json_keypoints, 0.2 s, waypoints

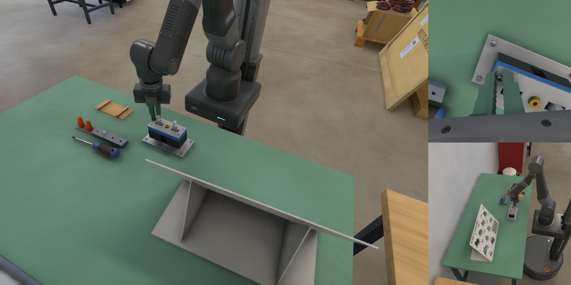R 378 -106 90, 0 0 -100, -50 87 0, 8. Base. Camera 852 330 612, -64 -28 -71, -46 88 7
{"arm": {"points": [377.7, -105.7, 210.4, 384.6, -118.2, 90.4, 370.7, -94.2, 90.3]}, "base": [0.0, 0.0, 0.000]}

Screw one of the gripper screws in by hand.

{"arm": {"points": [377.1, -106.5, 211.0, 382.6, -126.9, 90.9, 372.3, -85.4, 91.0]}}
